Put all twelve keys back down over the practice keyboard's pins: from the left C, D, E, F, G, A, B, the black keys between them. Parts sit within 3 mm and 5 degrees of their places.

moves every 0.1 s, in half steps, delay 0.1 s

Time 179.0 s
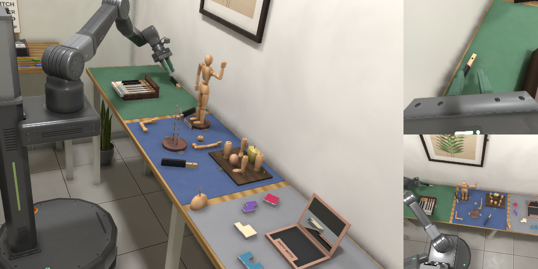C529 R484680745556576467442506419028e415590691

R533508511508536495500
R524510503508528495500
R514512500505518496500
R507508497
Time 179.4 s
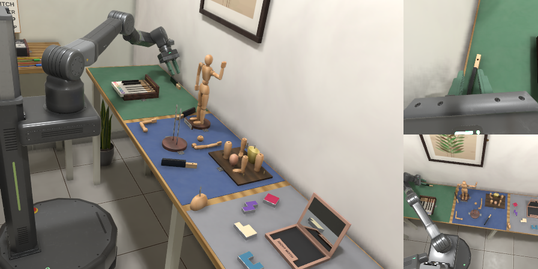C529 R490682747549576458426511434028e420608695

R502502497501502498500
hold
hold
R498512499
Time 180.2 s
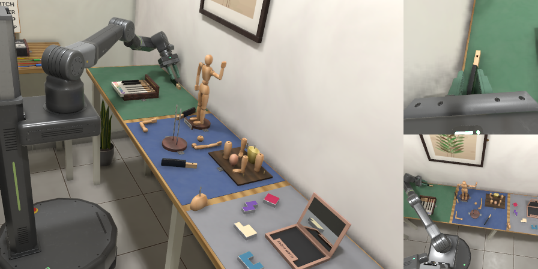C529 R491689747548576456424512437028e421616695

R499510497
hold
hold
hold
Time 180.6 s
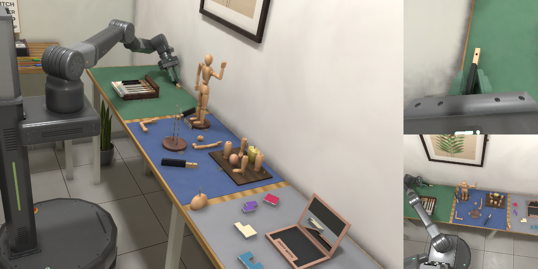C529 R491691747549576456424512437028e421618696

R499496497502500501472
hold
hold
hold
hold
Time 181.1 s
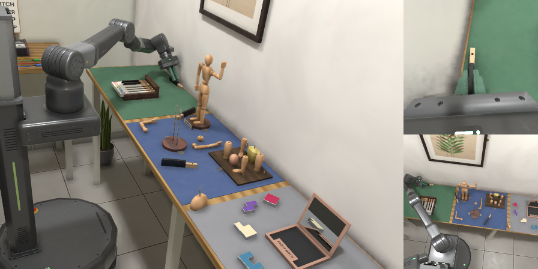C529 R491691747548576457424513437010e421618696

hold
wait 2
R499488497
R497476498499498502500
R492464495496488502500
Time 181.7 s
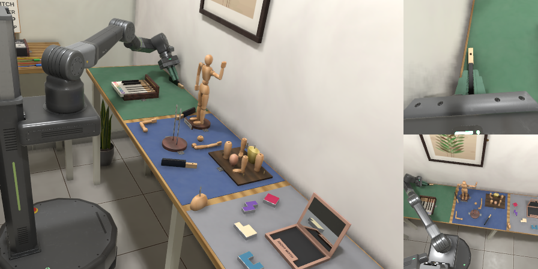C529 R491689747548576457424512436010e421616695

R482460491495478504500
R474460481494472506500
R468464473492468505500
R467466465493464503500
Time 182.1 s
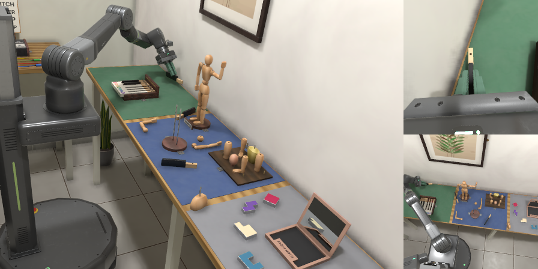C529 R487683745552576462435507424010e419602694

R466466460493464503500
R469464452494464501500
R470462450497464498500
R471462449498464496500
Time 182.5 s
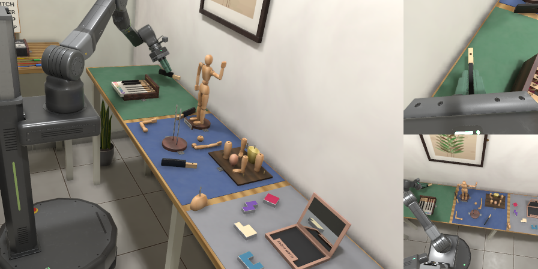C529 R479674735562575476461503408010e412574684

R470464450499464494500
R465468450500464496500
R458470450502462497500
R450476445501462498500
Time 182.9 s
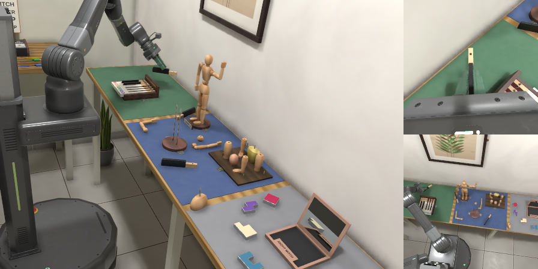C529 R472667725569573494488504401010e408557673

R443484440499464497500
R438494440499464497500
R436502443498464499500
R439510450496464502500
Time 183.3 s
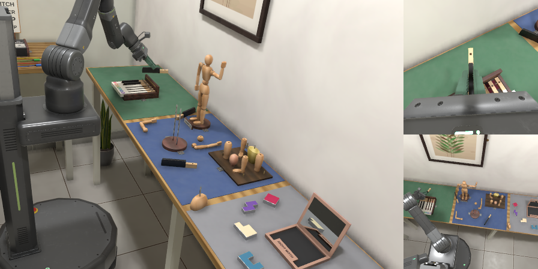C529 R459666714569571513515504401010e404546662

R443516459495464504500
R449526465494464506500
R452534467493466507500
R464540475495474508500
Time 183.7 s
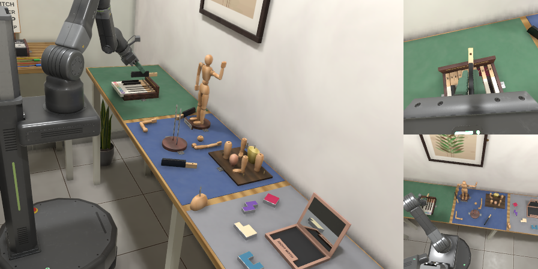C529 R447671706561575527540500408010e406543658

R477542483496484507500
R491532492
R498516499
R503504499
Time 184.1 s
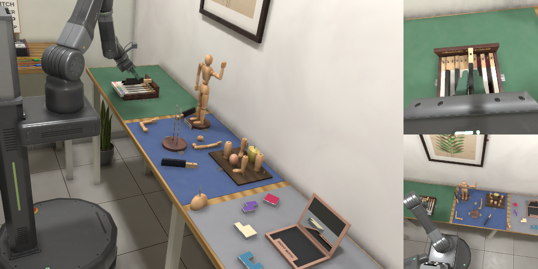C529 R444678704557577529546500411010e409545660

R501500498
hold
hold
R501498498500498500500
R499504497497494501500
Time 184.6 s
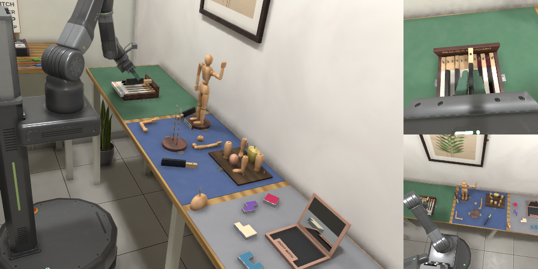C529 R444678704557577530547500412010e410546660

R498508499496492500500
R498510499496494500500
R499510497497496501500
R499510497
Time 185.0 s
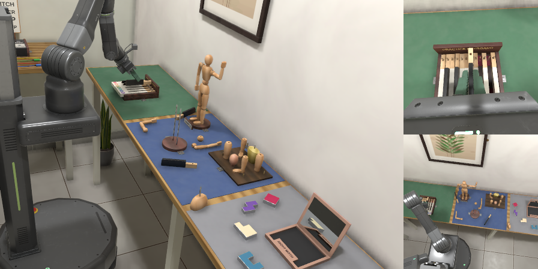C529 R444680704555578530550497414010e411547661

R499510497
R499510497
R499510497
R499510497
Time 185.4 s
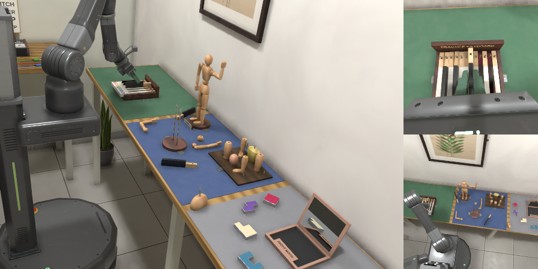C529 R444683704555578530551497414010e412549663

R499510497
R501510498
R501510498
R499510497
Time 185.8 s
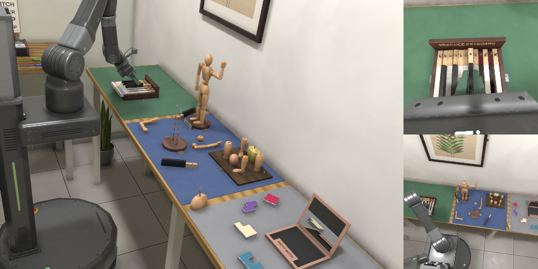C529 R444685704555578530551497414010e414551665

R499510497
hold
hold
hold
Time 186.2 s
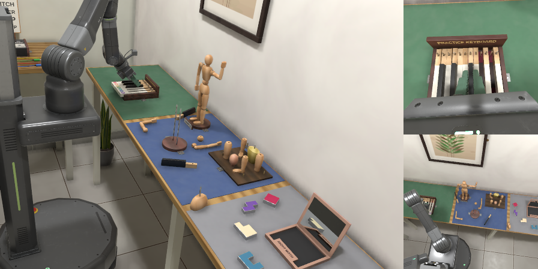C529 R444687704555578530551497414010e414553666

R498498499500500500510
R498498499500500500506
hold
hold
hold
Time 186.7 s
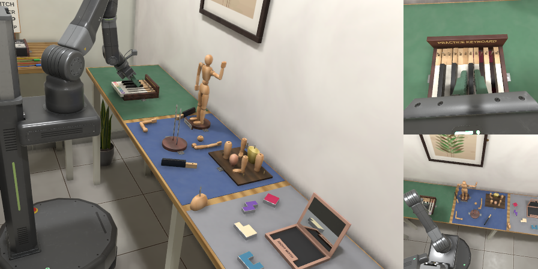C529 R443687704555578530551497414016e414553666

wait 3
R501482498
R503464492500502500500
R513450472498508499500
R525448449494514498513
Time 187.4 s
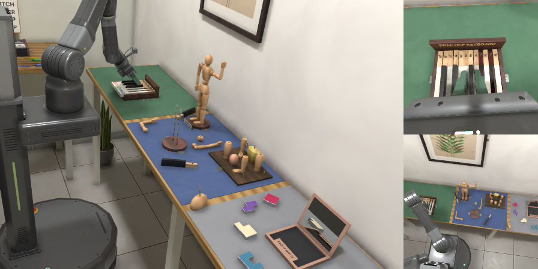C529 R444682703555578529550497413016e412547661

R536448424491522499500
R542452406488526500500
R545458398488528500500
R544464396487528501500
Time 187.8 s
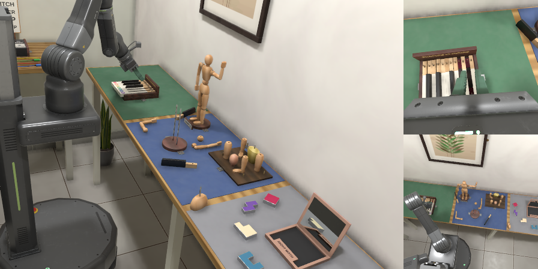C529 R451673690559579517538492408027e410540652

R544466393486526503500
R542468392485526505500
R543472390486526508500
R542476392487524509500
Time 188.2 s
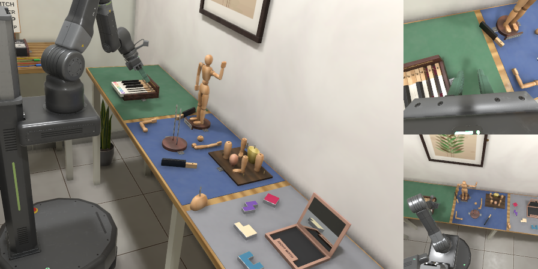C529 R461665665557582496518483403029e410532637

R542478392488522511500
R542480392487522513500
R541482393489520514500
R539484392493518515500
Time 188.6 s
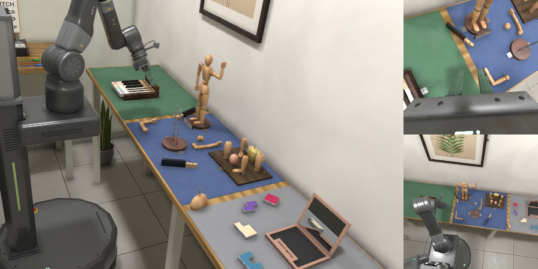C529 R470660642547586481505476403029e412528626

R538486391495514516500
R535490392498512515500
R532494393500508514500
R530498392500506514500
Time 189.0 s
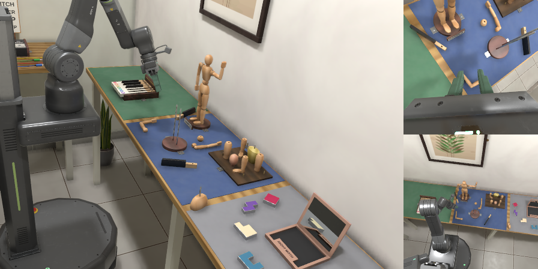C529 R476658623536590476499474403029e415527618

R526506391503504511500
R522512391504500509500
R519520391503498507500
R518526393505496503500
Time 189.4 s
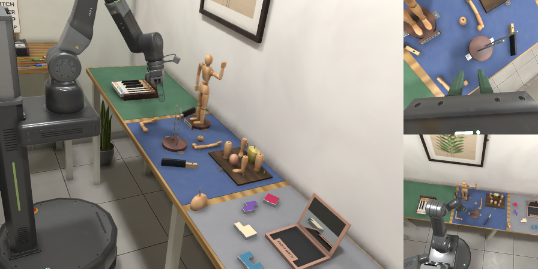C529 R482660597527594478499477403029e421527605

R521532395507494500500
R526536398508494495500
R536540405511494490500
R546542408514496485500
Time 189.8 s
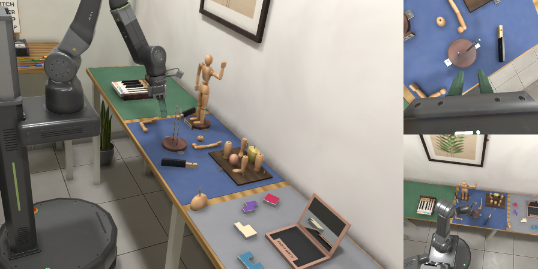C529 R487667576529595485503483401029e433531594

R554540411514496481500
R554540414514496478500
R554540414515498476500
R551540416515500476500
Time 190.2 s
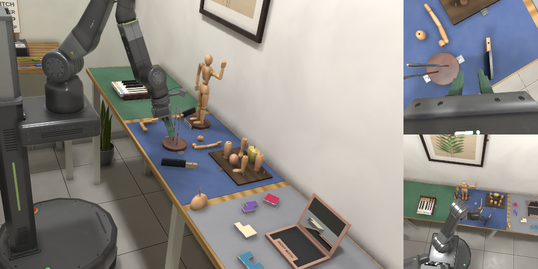C529 R498677557542591496504494400029e446541576

R537538434510500480500
R521530459505500484500
R509516482
hold
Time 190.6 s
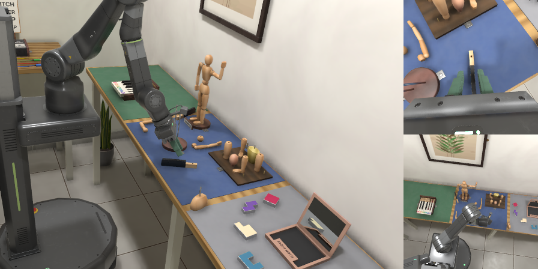C529 R505684545553585502504500400029e452549565

hold
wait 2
R499500502
R498500506
hold
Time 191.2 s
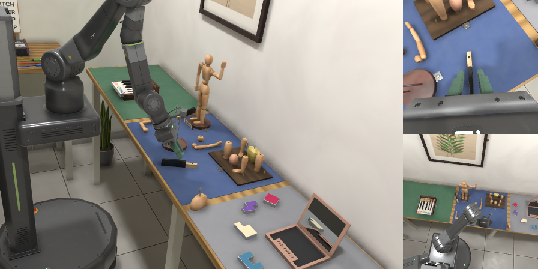C529 R505684545553585502504500400029e453549565

hold
hold
R497512501
R496524500
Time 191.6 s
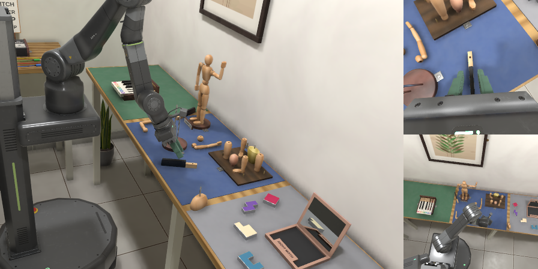C529 R505685545553585502504500400029e453549565

R497532501
R497530501
R496520502
R497510501
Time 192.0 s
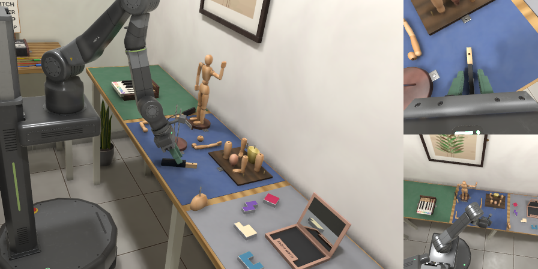C529 R505691545553585502504500400029e457553564

hold
hold
R499498502500500500472
hold
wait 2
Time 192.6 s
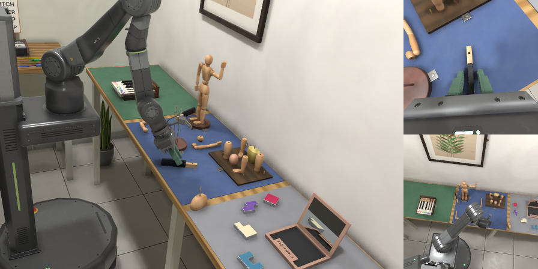C529 R505692545553585502504500400028e458555564

hold
hold
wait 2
R497486501
R493472503
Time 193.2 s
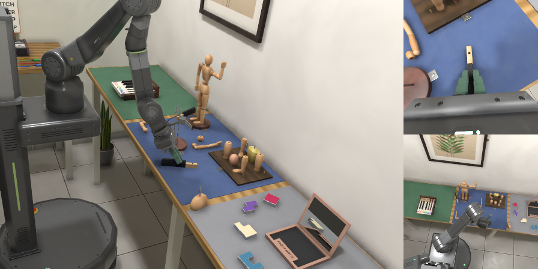C529 R505692545553585502504500400010e458555564

R475452517504504500500
R454438535509508501500
R439432549509510501500
R433436557508510503500
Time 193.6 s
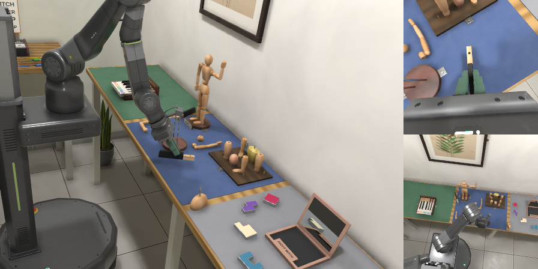C529 R498681550553585503500504400010e447543569

R433438562505508503500
R435438566503508507500
R440436569500506507500
R446438567496504507500
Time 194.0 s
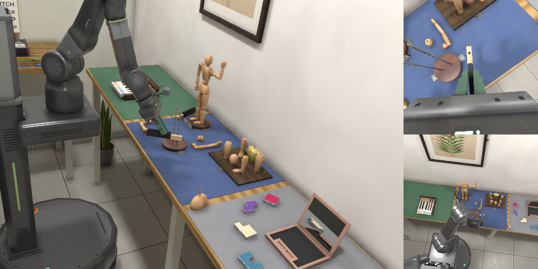C529 R485668563550586502493507400010e429530583

R458448559493502507500
R470460547493500507500
R481464538494500506500
R480462544494500506500
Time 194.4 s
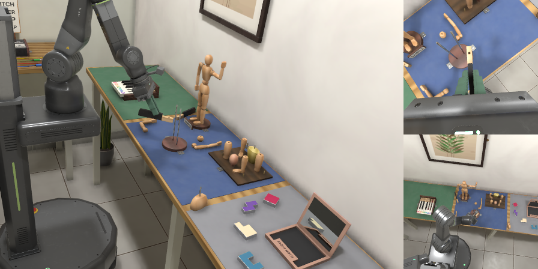C529 R477658574547588498491502400010e414524591

R472454563491500506500
R467446579490500508500
R465446586490500505500
R466456592491500504500
